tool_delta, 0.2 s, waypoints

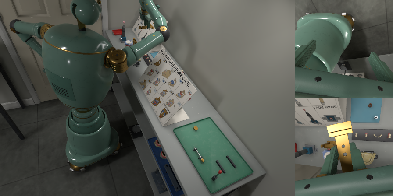R 69 618 1330, 15 94 30, 59 16 -79, 25. L -595 1094 1116, 19 96 -19, 22 15 96, 110. Base. Camera 1744, 8 72 68, 99 -11 0

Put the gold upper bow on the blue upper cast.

R442431557506497510475 L500499500500499500500 B500500501
